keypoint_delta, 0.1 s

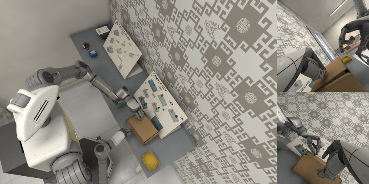R 33 1282 371, 57 69 45, 53 -73 43, 23, tips 14 24 134, 16 79 135, 6 47 80, -11 44 71. L 115 1283 465, 45 70 -55, -45 71 54, 0, tips 18 -45 134, 18 -57 136, 7 -47 80, -11 -43 71. Base. Camera 1386, 7 88 47, 100 -8 0

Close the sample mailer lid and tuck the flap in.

R497493494502497502497504498t500500500i500499500m500500500r500500500 L499507499500501501500501501t501489496i503516495m500500497r500500497 B500500500
